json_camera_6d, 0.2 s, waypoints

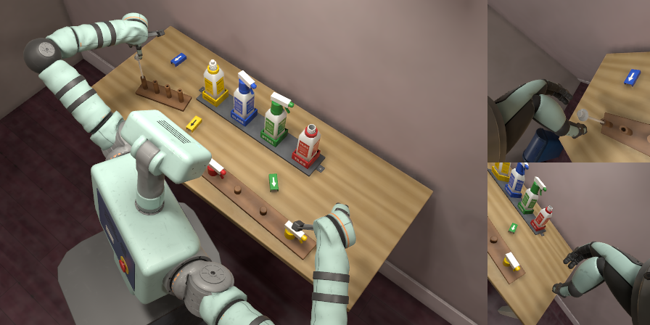R 218 156 1169, -1 52 85, 48 -74 46, 40, tips 12 13 105, 20 65 106, 6 66 105. L -360 -376 1602, -1 52 85, 51 74 -45, 51, tips 13 -7 105, 20 -71 105, 6 -71 105. Base. Camera 1385, 0 -52 -85
{"right": {"position": [0.218, 0.156, 1.169], "rotation": [-0.875, -0.416, 0.249, 0.485, -0.744, 0.460], "gripper": 0.040, "thumb": [0.012, 0.013, 0.105], "index": [0.020, 0.065, 0.106], "middle": [0.006, 0.066, 0.105]}, "left": {"position": [-0.360, -0.376, 1.602], "rotation": [0.861, -0.430, 0.273, 0.509, 0.736, -0.446], "gripper": 0.051, "thumb": [0.013, -0.007, 0.105], "index": [0.020, -0.071, 0.105], "middle": [0.006, -0.071, 0.105]}, "base": [0.000, 0.000, 0.000]}

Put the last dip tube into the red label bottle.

{"right": {"position": [0.218, 0.157, 1.169], "rotation": [-0.875, -0.416, 0.249, 0.485, -0.744, 0.461], "gripper": 0.041, "thumb": [0.013, 0.012, 0.105], "index": [0.020, 0.065, 0.106], "middle": [0.006, 0.066, 0.105]}, "left": {"position": [-0.359, -0.368, 1.614], "rotation": [0.861, -0.431, 0.270, 0.509, 0.736, -0.446], "gripper": 0.033, "thumb": [0.013, -0.017, 0.105], "index": [0.020, -0.060, 0.105], "middle": [0.006, -0.060, 0.105]}, "base": [0.000, 0.000, 0.000]}
